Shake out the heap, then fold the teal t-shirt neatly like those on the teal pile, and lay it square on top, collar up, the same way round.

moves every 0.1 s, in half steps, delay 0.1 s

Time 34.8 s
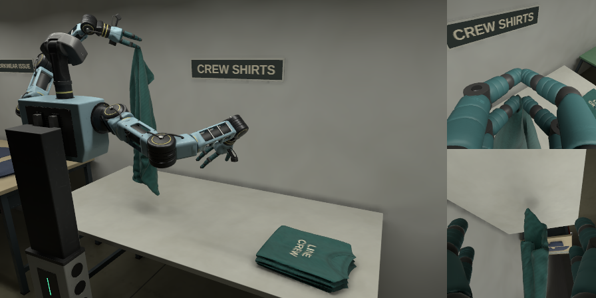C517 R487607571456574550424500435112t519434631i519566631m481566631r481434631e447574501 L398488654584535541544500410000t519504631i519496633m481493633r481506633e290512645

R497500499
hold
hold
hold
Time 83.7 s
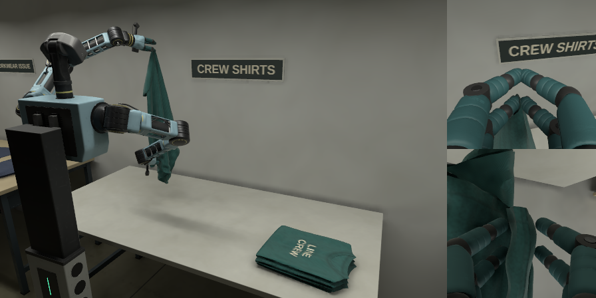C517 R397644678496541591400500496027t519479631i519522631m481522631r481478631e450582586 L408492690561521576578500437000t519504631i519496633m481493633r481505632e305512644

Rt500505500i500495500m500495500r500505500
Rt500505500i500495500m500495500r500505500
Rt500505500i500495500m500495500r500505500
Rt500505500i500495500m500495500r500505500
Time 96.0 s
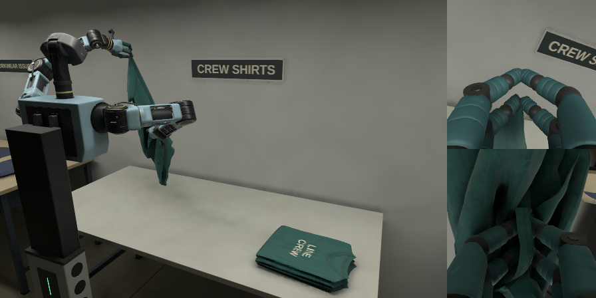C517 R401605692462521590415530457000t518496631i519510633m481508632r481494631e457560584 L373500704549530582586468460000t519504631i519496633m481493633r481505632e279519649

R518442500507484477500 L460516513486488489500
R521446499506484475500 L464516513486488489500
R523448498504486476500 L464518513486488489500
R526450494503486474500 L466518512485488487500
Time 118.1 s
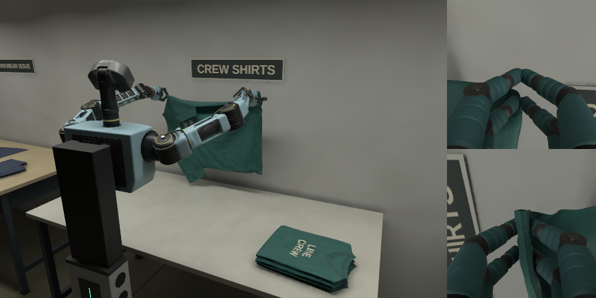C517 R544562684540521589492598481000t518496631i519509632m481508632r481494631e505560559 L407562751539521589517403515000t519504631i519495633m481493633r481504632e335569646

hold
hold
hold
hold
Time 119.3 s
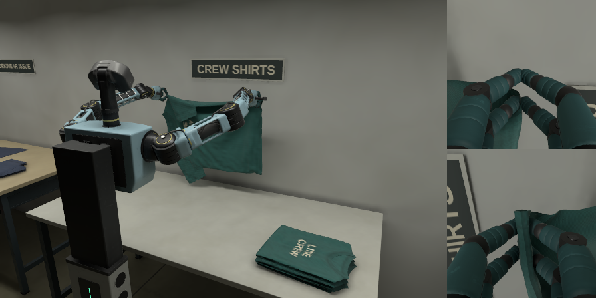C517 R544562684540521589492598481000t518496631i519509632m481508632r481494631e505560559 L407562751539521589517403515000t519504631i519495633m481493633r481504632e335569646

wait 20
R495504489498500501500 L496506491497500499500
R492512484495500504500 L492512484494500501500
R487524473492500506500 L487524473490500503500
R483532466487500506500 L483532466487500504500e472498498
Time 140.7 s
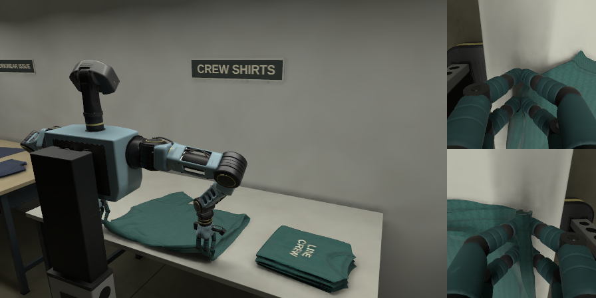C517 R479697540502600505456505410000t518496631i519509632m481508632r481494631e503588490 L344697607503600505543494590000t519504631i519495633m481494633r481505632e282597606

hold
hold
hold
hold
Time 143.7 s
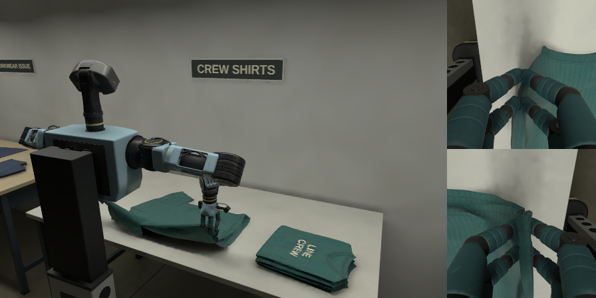C517 R484678551501600500456501410000t518496631i519509632m481508632r481494631e502587485 L350675618500600500543499590000t519504631i519495633m481494633r481505632e280591606

R516454532 L515450535
R513460531 L516454532
R511464528 L515460531
R509472522 L511468523
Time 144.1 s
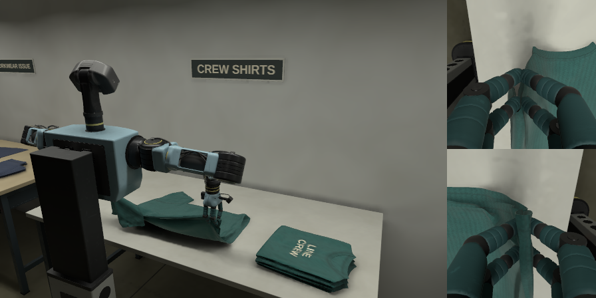C517 R487670556500600500456501410000t518496631i519509632m481508632r481494631e503586487 L352667624500600500543500590000t519504631i519495633m481494633r481505632e281589607

R508480516 L507478519
R504488509 L503486510
hold
hold
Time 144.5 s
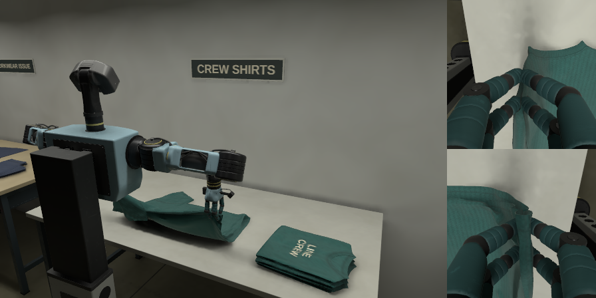C517 R488667559500600500456500410000t518496631i519509632m481508632r481494631e503585489 L354663627500600500543500590000t519504631i519495633m481494633r481505632e282588608

hold
hold
hold
hold
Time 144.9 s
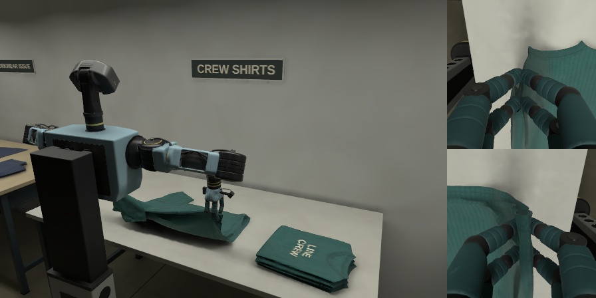C517 R488667559501600500456501410000t518496631i519509632m481508632r481494631e503585489 L354663627500600500543500590000t519504631i519495633m481494633r481505632e282588608

hold
hold
hold
hold
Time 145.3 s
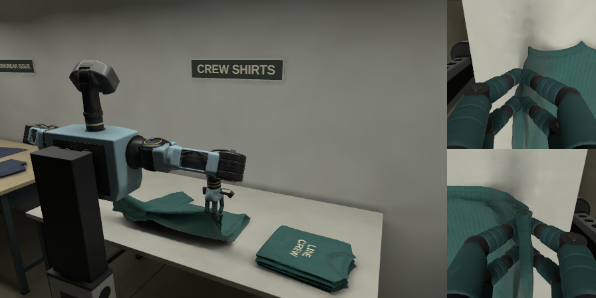C517 R488667559501600500456501410000t518496631i519509632m481508632r481494631e503585489 L354663627500600500543500590000t519504631i519495633m481494633r481505632e282588608

hold
hold
hold
hold
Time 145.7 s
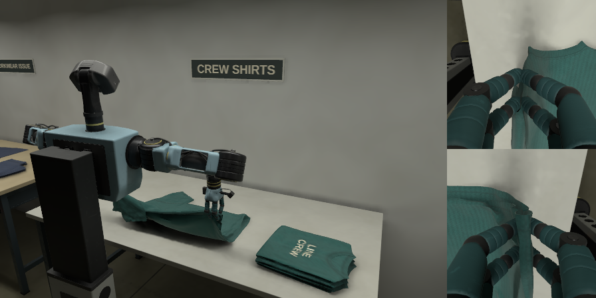C517 R488667559501600500456501410000t518496631i519509632m481508632r481494631e503585489 L354663627500600500543500590000t519504631i519495633m481494633r481505632e282588608

hold
hold
hold
hold
hold
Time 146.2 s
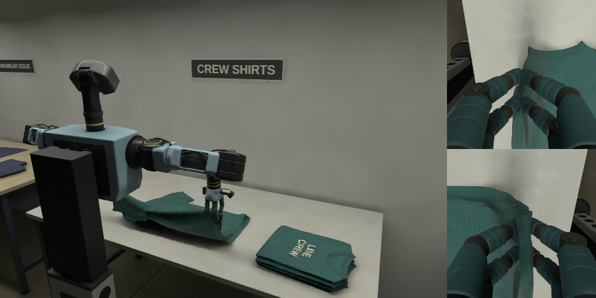C517 R488667559501600500456501410000t518496631i519509632m481508632r481494631e503585489 L354663627500600500543500590000t519504631i519495633m481494633r481505632e282588608

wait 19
R498504496 L497506495
R497510495 L496514491
R497520495 L493526486
R496526495499498503500 L493534486
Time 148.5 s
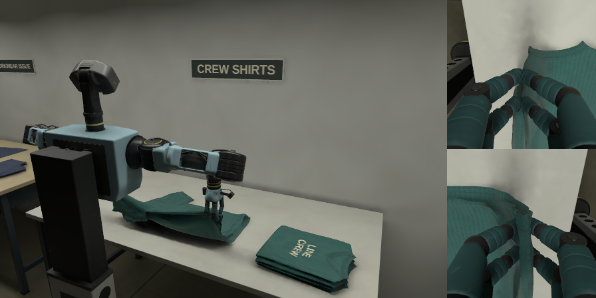C517 R488668559501600500456500410000t518496631i519509632m481508632r481494631e503585489 L354664627500600500543500590000t519504631i519495633m481494633r481505632e282588608

R496530495 L495538489500502500500
R498532496 L497540495
R502532504 L504536509
R505530511 L510534522
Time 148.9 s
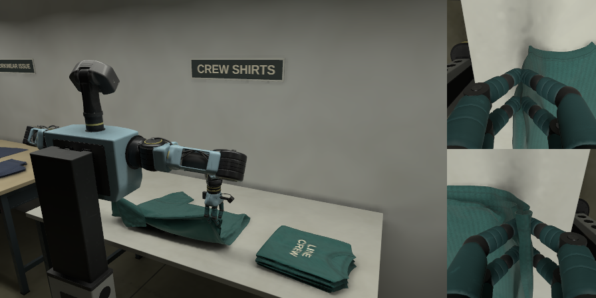C517 R487673559499600500457499410000t518496631i519509632m481508632r481494631e504586491 L353671625500600500544500590000t519504631i519495633m481494633r481505632e282590609

R510526520 L517530536500500500500
R514522529 L521528543
R515522531498500501500 L522526545498500501500
R514522529496500502500 L521528543496500502500
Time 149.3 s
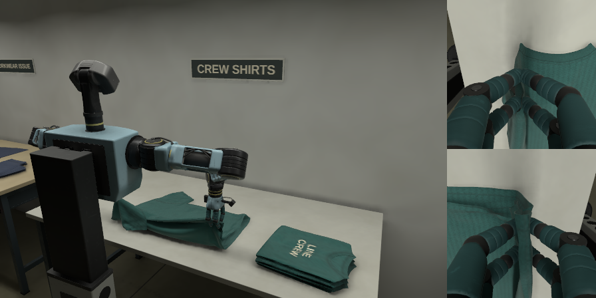C517 R489678562499600499457499410000t518496631i519509632m481508632r481494631e506586497 L355676630500600500544501590000t519504631i519495633m481494633r481505632e287592612

R513524527495500503500 L519528540493500503500
R513524527493500503500 L518528538493500503500
R512522525493500503500 L517526534493500503500
R510518522492500502500 L515524531495500503500
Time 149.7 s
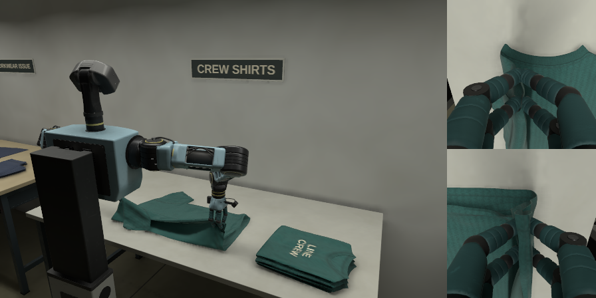C517 R492682567498600496457496410000t518496631i519509632m481508632r481494631e507587506 L359682638498600496544505590000t519504631i519495633m481494633r481505632e294595617

R508514516 L511518523496500502500
R505510511496500502500 L508512516498500501500
L502506508
hold
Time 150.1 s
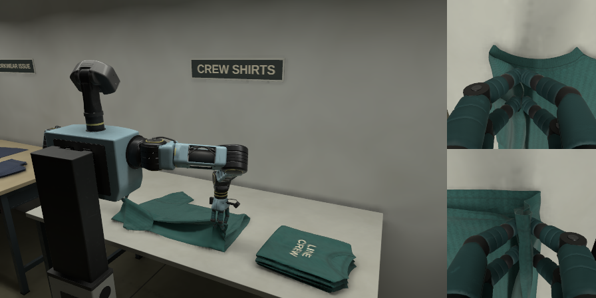C517 R493686571496600492457491410000t518496631i519509632m481508632r481494631e507588512 L361685643496600492544509589000t519504631i519495633m481494633r481505632e299597620

R497500499
hold
hold
L500500500
hold
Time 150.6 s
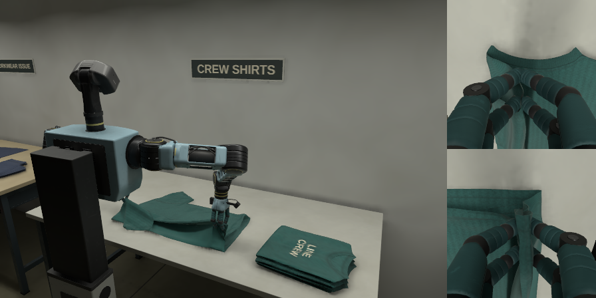C517 R493686571496600492457491410000t518496631i519509632m481509632r481494631e507588513 L361686643496600492544509589000t519504631i519495633m481494633r481505632e300598620

hold
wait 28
R499502494498500501500 L497502495498500501500
R497508490494500501500 L495506489495498503500
R495516485490500503500 L492514484493498503500
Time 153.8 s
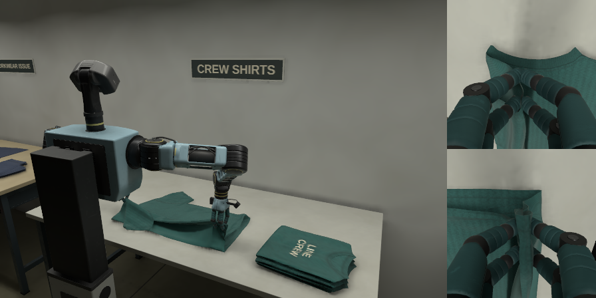C517 R493686571496600492457491410000t518496631i519509632m481509632r481494631e507588513 L361686643496600492544509589000t519504631i519495633m481494633r481505632e300598620

R493520481487500504500 L490520480491498504500e511504504
R492526479486500507500 L490528478489500505500
R492532479482502509500 L489532477487500504500
R492536484479502508500e495512549 L491536478485500505500
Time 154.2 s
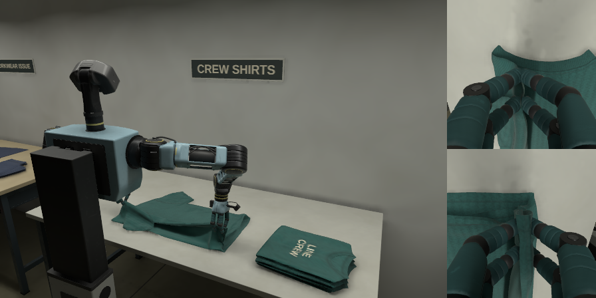C517 R493689568493599485457483411000t518496631i519509632m481508632r481494631e507589516 L360689640494599487543514589000t519504631i519495633m481494633r481505632e301599620

R497538488479500508500 L491536482486500507500
R499536494479500508500 L493538486486500507500
R500538496482500509500 L493540486486500507500
R499534498484500508500 L497538488486500507500
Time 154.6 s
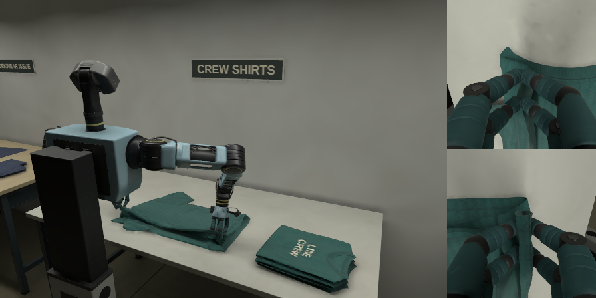C517 R492696565488595473458470414000t518496631i519509632m481509633r481494631e506592524 L359696637490597478542524587000t519504631i519495633m481494633r481505632e305602621

R498532496486500507500m500459468 L497534490487500506500
R498526496487500506500r500536472 L497526495489500505500
R499518498491500504500 L497520495
R497510499 L498512496496500502500
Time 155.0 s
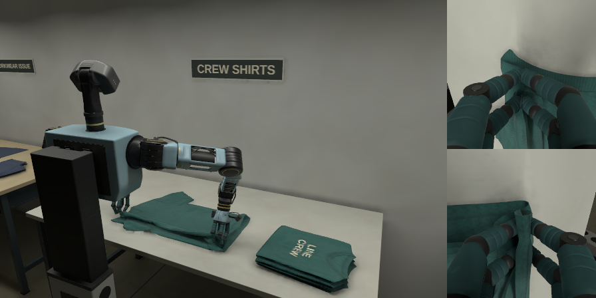C517 R492702565484592463460460418000t518496631i519509632m481509633r481495631e504597531 L358702635487594470541533585000t519504631i519495633m481494633r481505632e310606621

hold
hold
hold
hold
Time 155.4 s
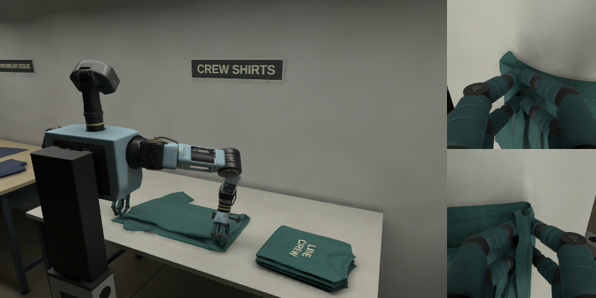C517 R492703565483591462460458419000t518496631i519509632m481510633r481496630e503598533 L358704635486594468541535584000t519504631i519495633m481494633r481505632e311608621

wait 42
Lm500541467
Lt500478486i500535472m500536473r500465473
Lt500496495i500513489m500514489r500487489
Lt500516500i500487498m500488498r500513498
Lt500518500i500478499m500480499r500521499
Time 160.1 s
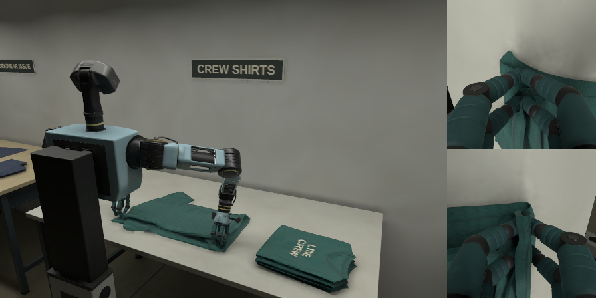C517 R492703565483591462460458419000t518496631i519509632m481510633r481496630e503598532 L358704635486594468541535584000t519505631i519495632m481494632r481506632e311608621

Lt500519502m500477500r500523500
Lm500485500r500515500
Lt500505500m500494500r500506500
hold
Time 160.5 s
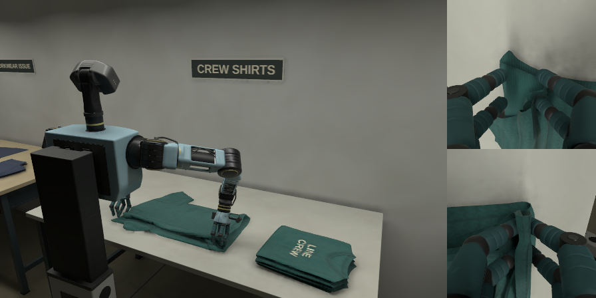C517 R492703565483591462460458419000t518496631i519509632m481510633r481496630e503598532 L358704635486594468541535584033t519525631i519476631m481473631r481526631e311608621

Lm500501500
Lr500499500
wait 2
L499490503502500499500t500501500i500499500r500501500
L499480507504500498500t500502500i500498500m500498500r500502500
L501466511507500497500t500502500
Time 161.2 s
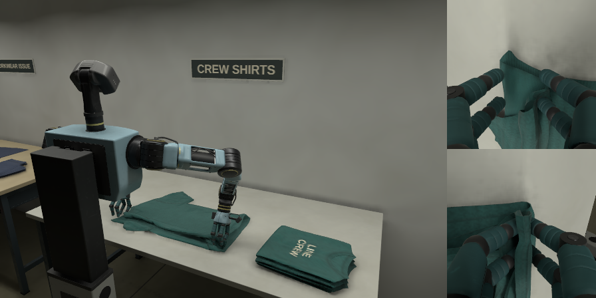C517 R492703565483591462460458419000t518496631i519509632m481510633r481496630e503598532 L358703635486594469541534585037t519527631i519473631m481473631r481527631e311607621

L501456511509500496500t500503500i500497500m500497500r500503500
L501452506511500495500
L499450503513500494500t500502500i500498500m500498500
L503454488514500493500
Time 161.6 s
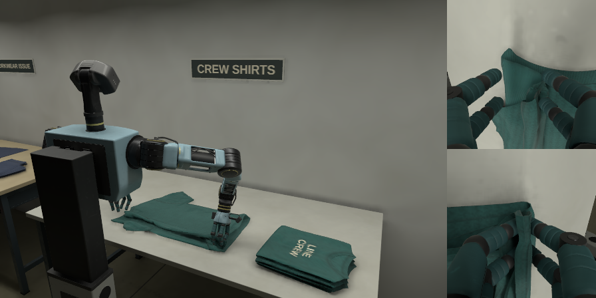C517 R492703565483591462460458419000t518496631i519509632m481510633r481496630e503598532 L359696637489596475542528586043t519530631i519471631m481471631r481529631e307604621

L508458474514500493500t500501500i500499500r500501500
L513464454514500493500i500499500m500499500
L521468441514500493500t500501500m500499500r500501500
L523474433514500493500i500499500
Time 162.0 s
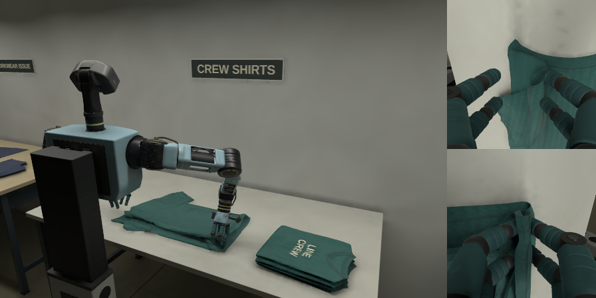C517 R492703565483591462460458419000t518496631i519509632m481510633r481496630e503598532 L360689633493598484543518588045t519530631i519470631m481470631r481530631e301599620

L525482432514500493500e492494497
L527492436513500494500e500500500
L527500440511500495500e511506504
L529506444508500494500
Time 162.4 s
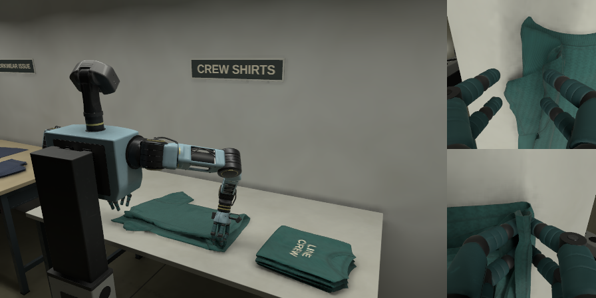C517 R492703565483591462460458419000t518496631i519509632m481510633r481496630e503598533 L365686622496600493544508590046t519531631i519469631m481469631r481531631e298598619

L529512446506500495500
L529516450507500497500
L527518456507500497500
L523518465505500497500
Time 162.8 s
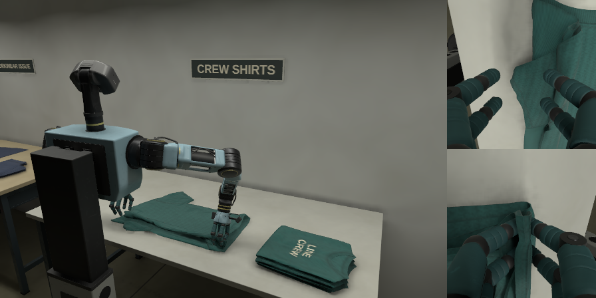C517 R492703565483591462460458419000t518496631i519509632m481510633r481496630e503598533 L371688613499600498544503590046t519531631i519469631m481469631r481531631e301601619

L516514474
L508510485502500499500
hold
hold
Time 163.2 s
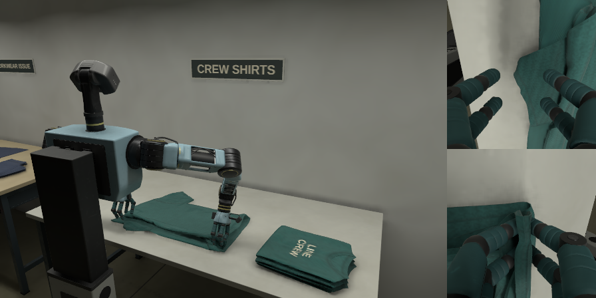C517 R492703565483591462460458419000t518496631i519509632m481510633r481496630e503598533 L374691609500600500544500590046t519531631i519469631m481469631r481531631e305604620

hold
L499506498t500499500i500502500m500502500r500499500
L498512496t500500501i500501500m500501500r500500501
L499524494t500495499i500509498m500509498r500492498
L499532494t500495500i500504500m500504500r500496500
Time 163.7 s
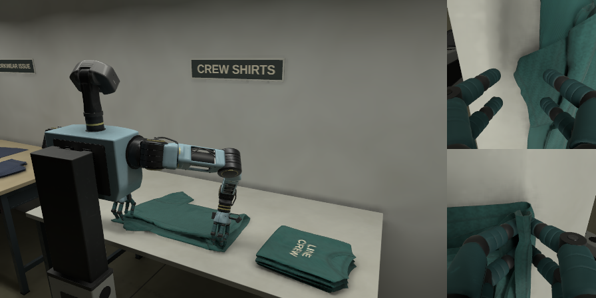C517 R492703565483591462460458419000t518496631i519509632m481510633r481496630e503598533 L374692609500600500544500590045t519531631i519470631m481470631r481530631e305605620

L500542491t500491498i500513497m500512497r500487497
L502546490501500497500t500497501i500502501m500502501r500498501
L502546490t500493499i500511498m500510498r500490498
L500540491t500502501i500498501m500497501r500502501e515514499
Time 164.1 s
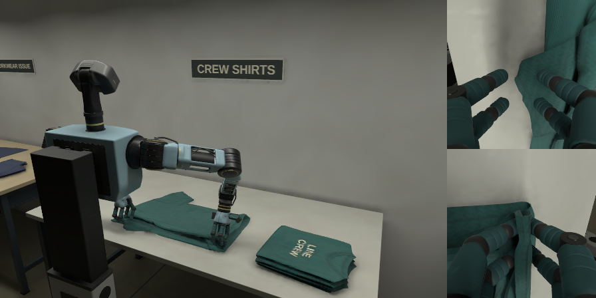C517 R492703565483591462460458419000t518496631i519509632m481510633r481496630e503598533 L374698608500600500544500590028t519523630i519479630m481479630r481521630e307608619

L498532492t500500501m500498501e515512499
L497524495
Li500497501r500502501
hold
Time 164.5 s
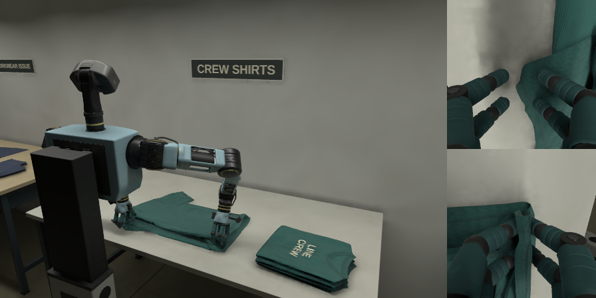C517 R492703565483591462460458419000t518496631i519509632m481510633r481496630e503598533 L374705607500600500544500590029t519523632i519478631m481478631r481522630e309611619

L499500498t500500499
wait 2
L499500498
L499504498
L499508498
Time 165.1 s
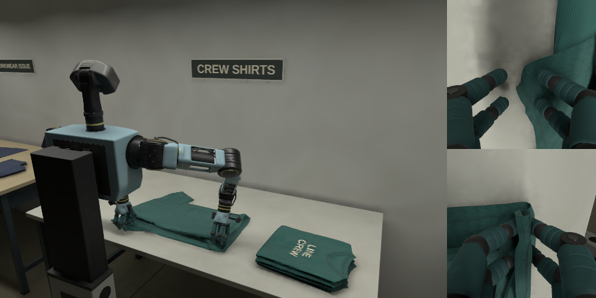C517 R492703565483591462460458419000t518496631i519509632m481510633r481496630e503598533 L374706607501600500544500590030t519523631i519477631m481477631r481523631e310611619

L499510498
L497512499
L497512499
L497512499
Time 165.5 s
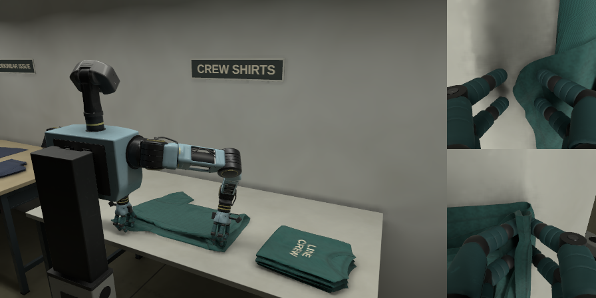C517 R492703565483591462460458419000t518496631i519509632m481510633r481496630e503598533 L374707607501600500544500590030t519523631i519477631m481477631r481523631e310612619

L499512498
L499512498
L499498498
Lt500501501
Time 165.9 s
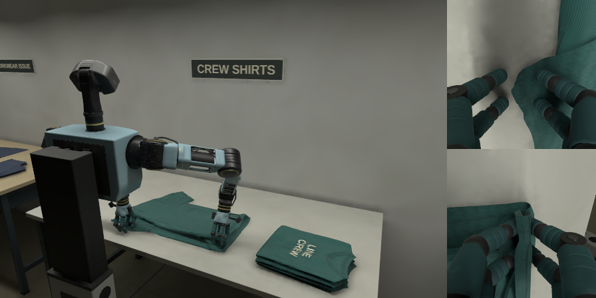C517 R492703565483591462460458419000t518496631i519509632m481510633r481496630e503598533 L375708607501600501543499590030t519523630i519477631m481477631r481523631e311613619

hold
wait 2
Lr500501501
L497500499
hold
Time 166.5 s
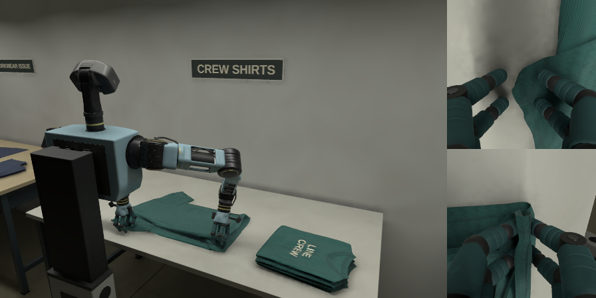C517 R492703565483591462460458419000t518496631i519509632m481510633r481496630e503598533 L374708607501600500544500590030t519523631i519477631m481477631r481523631e310613619

hold
Lt500496499i500506499m500505499r500494498
L499502498t500490497i500516495m500515495r500484495
Lt500483494i500525490m500524491r500475490
Lm500521492r500478491
Lt500494498i500508497m500509497r500491497
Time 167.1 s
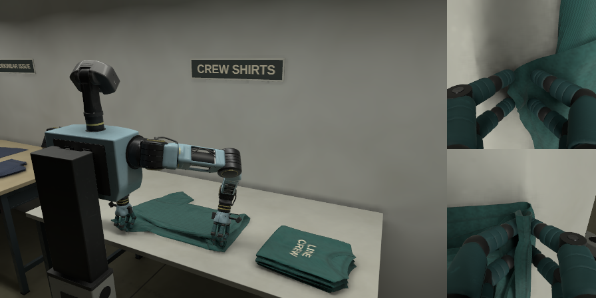C517 R492703565483591462460458419000t518496631i519509632m481510633r481496630e503598533 L375708607501600500544500590009t519514628i519489628m481489628r481511628e310613619

L497502499t500500502i500498503m500503501r500498501
Lt500502503i500495504m500500502r500501502
L499504498t500503503i500494504m500498502r500502502
Lt500502501
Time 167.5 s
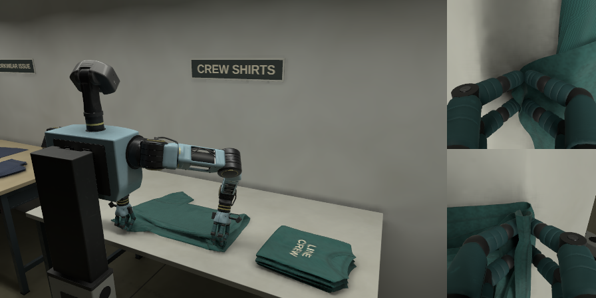C517 R492703565483591462460458419000t518496631i519509632m481510633r481496630e503598533 L374709607501600500544500590000t519510628i519494627m481492628r481507628e310613618

Lt500502501m500498501r500502502
Li500498501m500498501
Li500498501m500498501r500503501
Lt500503501i500498501m500498501r500503501
Lt500505502i500496501m500496501r500506502
Lt500507502i500494501m500494501r500508502
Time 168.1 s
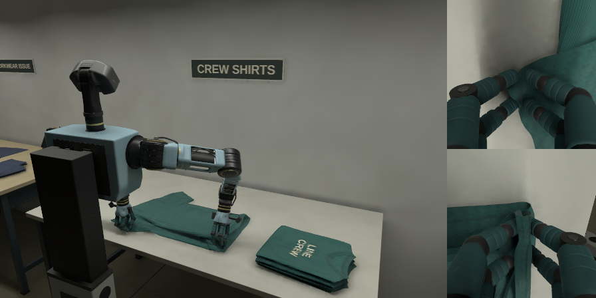C517 R492703565483591462460458419000t518496631i519509632m481510633r481496630e503598533 L375709606501600500544500590005t519510629i519489630m481489630r481509629e311613618

Lt500507502i500494501m500494501r500509502
Lt500507502r500509502
Lt500507501r500508501
L498502501t500499500i500504499m500505499r500498500
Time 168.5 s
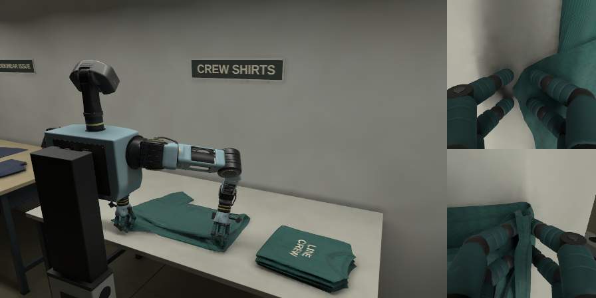C517 R492703565483591462460458419000t518496631i519509632m481510633r481496630e503598533 L375708606501600500544499590015t519515630i519483631m481483631r481514630e311613618

Lt500494498i500512496m500512496r500489497
Lt500487495i500520491m500521491r500480492
Lt500484494i500524488m500524488r500476488
L496500497t500484493i500523487m500524486r500476486
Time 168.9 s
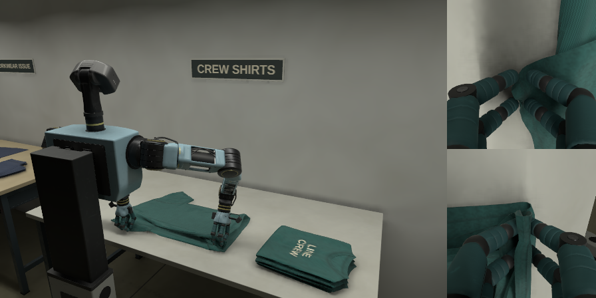C517 R492703565483591462460458419000t518496631i519509632m481510633r481496630e503598533 L375709607501600500544499590002t519510628i519492628m481492628r481508628e311613619

L496500497t500488495i500517491m500522488r500478488
L497502499t500490496i500514493m500519490r500480490
Lt500493497i500511495m500516492r500483492
L499502498t500495498i500508496m500513494r500487494
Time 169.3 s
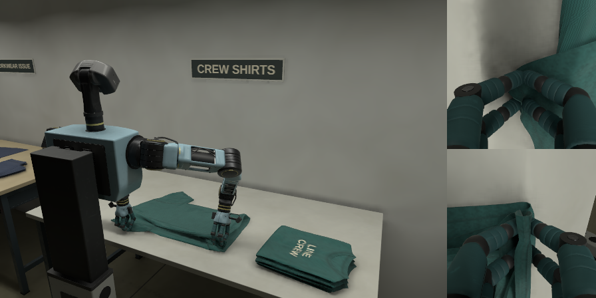C517 R492703565483591462460458419000t518496631i519509632m481510633r481496630e503598533 L374709607501600500544500590000t519507628i519496627m481492628r481508629e310613618

Lt500497499i500505498m500509496r500490496
Lt500491496i500513493m500517491r500482491
Lt500486493i500520487m500525485r500475485
Lt500482490i500526482m500530480r500469480
Lt500481489i500527481m500532478r500468478
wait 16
Lr500468477
hold
hold
hold
hold
hold
hold
hold
hold
hold
hold
hold
hold
L499498498
L498494496
L497488495
L496480491
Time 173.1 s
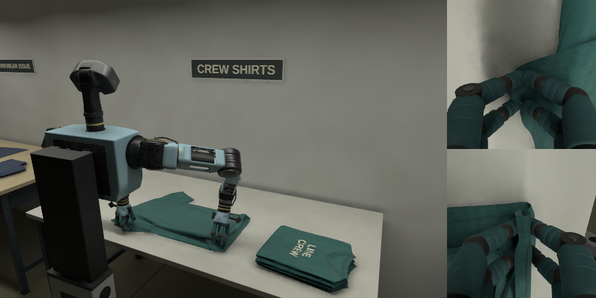C517 R492703565483591462460458419000t518496631i519509632m481510633r481496630e503598533 L374708606501600500544500590000t519507628i519497627m481492629r481507629e310613618

L495472489499500503500
L497470488i500526481
L497470490t500502503i500496504m500495502r500505502
hold
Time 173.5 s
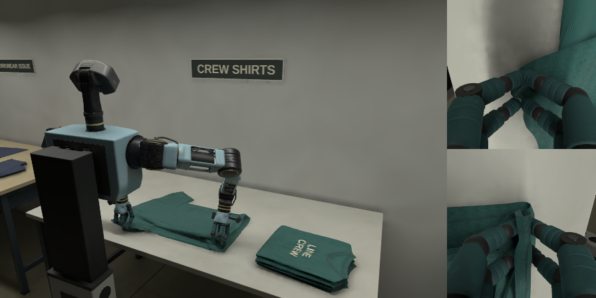C517 R492703565483591462460458419000t518496631i519509632m481510633r481496630e503598533 L374704605500600500544500590000t519507628i519497627m481492629r481507629e309611619

L498490496t500500502i500497503m500495502
Lt500497501i500501502
Lt500495500i500503501
Lt500495500i500504500
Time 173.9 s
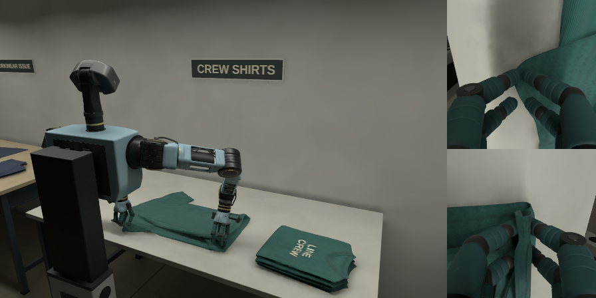C517 R492703565483591462460458419000t518496631i519509632m481510633r481496630e503598533 L374702604499600500544501590000t519507631i519493631m481487631r481512631e309610619

Lt500494499i500506499
Lt500496498i500506497m500503499r500497499
L499498498500504500500t500495498i500508497m500506499r500495499
L499496498500508500500r500495499
L499492498500518500500t500496498i500506497m500503499
